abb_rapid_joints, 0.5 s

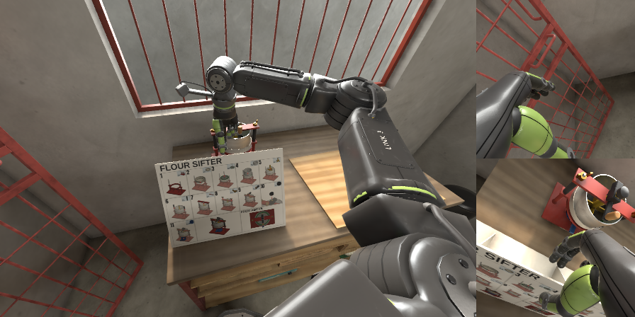R joints 103 43 -93 89 91 -93 69, 504 -210 290, -43 18 -88, 81 -35 -47, 44, tips 15 17 124, 23 76 126, 6 77 125, -10 40 66, -21 39 59. L joints 82 77 -37 125 83 -106 51, 375 345 415, 1 0 -100, -98 -17 -1, 96, tips 15 12 123, 21 -106 124, 4 -106 125, -13 -107 122, -28 -104 102. Torso joints 466. Base. Head -29 42. Camera 96 -40 641, 65 -36 -67, -49 -87 0
T_ROB_R: MoveAbsJ [103.0,43.0,-92.8,89.3,90.6,-93.0,69.2], vmax, fine, tool0;
T_ROB_R: g_MoveTo 44.4;
T_ROB_R: Set_thumb [14.6,17.2,124.2];
T_ROB_R: Set_index [23.3,76.5,125.6];
T_ROB_R: Set_middle [6.0,76.6,125.3];
T_ROB_R: Set_ring [-9.7,40.2,65.9];
T_ROB_R: Set_little [-21.2,38.8,59.2];
T_ROB_L: MoveAbsJ [81.8,76.6,-36.7,125.4,82.6,-106.5,50.9], vmax, fine, tool0;
T_ROB_L: g_MoveTo 96.0;
T_ROB_L: Set_thumb [15.0,12.0,123.1];
T_ROB_L: Set_index [21.1,-105.7,124.2];
T_ROB_L: Set_middle [4.0,-106.2,125.3];
T_ROB_L: Set_ring [-12.5,-106.9,121.5];
T_ROB_L: Set_little [-28.1,-104.4,102.2];
Set_torso [465.5];
Set_base [0.0,0.0,0.0];
Set_head [-29.2,42.0];

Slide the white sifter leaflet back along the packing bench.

T_ROB_R: MoveAbsJ [106.4,41.5,-90.4,86.2,92.9,-97.9,67.5], vmax, fine, tool0;
T_ROB_R: g_MoveTo 44.8;
T_ROB_R: Set_thumb [14.7,16.8,124.3];
T_ROB_R: Set_index [23.3,76.8,125.5];
T_ROB_R: Set_middle [6.0,76.7,125.2];
T_ROB_R: Set_ring [-9.9,40.4,65.7];
T_ROB_R: Set_little [-20.7,38.9,59.0];
Set_base [0.2,0.0,0.0];
